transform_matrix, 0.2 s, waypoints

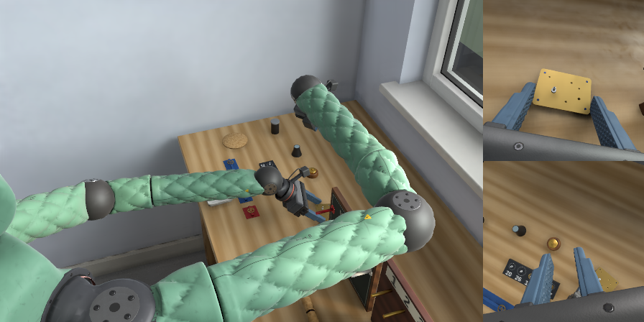R 954 -418 956, 45 -15 -88, -32 -95 0, 27. L 841 -445 726, 25 -72 -65, -94 -33 0, 69. Camera -273 -589 1872, 72 25 -65, 30 -95 -4
right matrix: 0.837 -0.318 0.445 0.954 -0.281 -0.948 -0.149 -0.418 0.469 -0.001 -0.883 0.956; gripper: 0.027
left matrix: 0.210 -0.945 0.251 0.841 -0.615 -0.327 -0.717 -0.445 0.760 -0.003 -0.650 0.726; gripper: 0.069

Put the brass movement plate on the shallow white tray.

right matrix: 0.833 -0.312 0.456 0.953 -0.280 -0.950 -0.139 -0.417 0.476 -0.012 -0.879 0.957
left matrix: 0.214 -0.944 0.250 0.842 -0.608 -0.329 -0.723 -0.444 0.765 0.002 -0.644 0.733; gripper: 0.059
